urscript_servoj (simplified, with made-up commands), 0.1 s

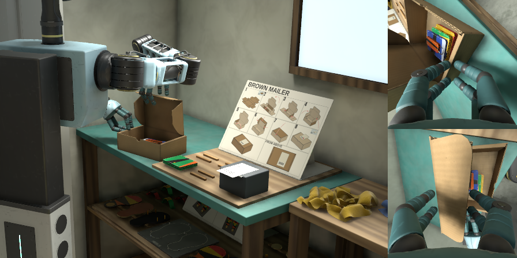R joints 83 21 -78 80 64 -94 -106, 586 -93 1069, 30 -10 -95, -90 29 -32, 61, tips 18 -39 131, 19 38 131, -19 38 131, -19 -38 131. L joints 56 21 -59 54 96 -63 -69, 596 43 922, 8 -70 -71, -9 70 -71, 5, tips 19 10 131, 19 -10 131, -19 -10 131, -19 10 131. Torso joints 774. Base. Camera -1336 -968 1561, 90 34 -28, 35 -93 2
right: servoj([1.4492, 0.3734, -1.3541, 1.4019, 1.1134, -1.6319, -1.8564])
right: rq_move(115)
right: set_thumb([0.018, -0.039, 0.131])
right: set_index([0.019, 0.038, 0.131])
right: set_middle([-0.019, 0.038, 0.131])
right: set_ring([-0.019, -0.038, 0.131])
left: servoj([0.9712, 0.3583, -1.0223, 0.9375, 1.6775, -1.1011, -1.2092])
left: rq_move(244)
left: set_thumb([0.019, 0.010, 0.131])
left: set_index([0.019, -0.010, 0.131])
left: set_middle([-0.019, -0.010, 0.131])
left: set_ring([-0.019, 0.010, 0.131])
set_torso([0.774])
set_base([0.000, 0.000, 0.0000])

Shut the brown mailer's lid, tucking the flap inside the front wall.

right: servoj([1.4443, 0.3275, -1.3220, 1.2581, 1.2030, -1.6554, -1.9499])
right: rq_move(94)
right: set_thumb([0.018, -0.044, 0.131])
right: set_index([0.019, 0.044, 0.131])
right: set_middle([-0.019, 0.044, 0.131])
right: set_ring([-0.019, -0.044, 0.131])
left: servoj([0.9666, 0.3477, -1.0309, 0.9180, 1.6648, -1.0895, -1.2221])
left: rq_move(255)
left: set_thumb([0.019, 0.011, 0.131])
left: set_index([0.019, 0.011, 0.122])
left: set_middle([-0.019, -0.011, 0.131])
left: set_ring([-0.019, 0.011, 0.131])
set_torso([0.773])
set_base([0.000, 0.000, -0.0001])
